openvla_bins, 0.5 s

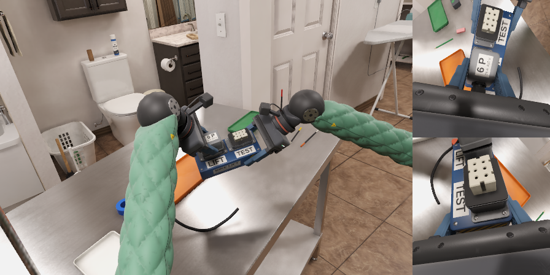R 107 36 826, -72 55 41, -31 -79 52, 74. L 9 15 759, 52 31 80, 31 80 -51, 41. Camera 603, -10 -87 -49

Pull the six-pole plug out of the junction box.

127 127 130 137 127 127 150 127 126 126 120 131 127 73
